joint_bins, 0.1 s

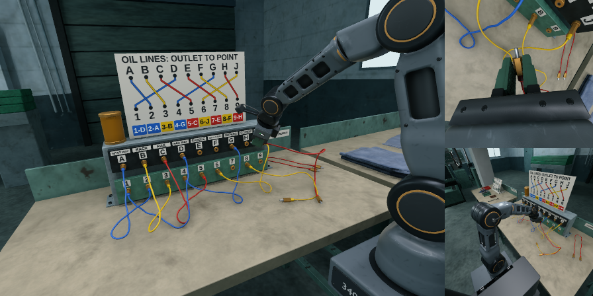R joints 79 7 115 -26 24 -14, 124 -484 223, -6 -61 -79, -67 -56 48, 15. Torso joints 499. Base. Camera 550 180 452, -38 -88 -30, -91 41 -5

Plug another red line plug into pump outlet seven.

118 140 116 103 142 167 0 128 128 128 128
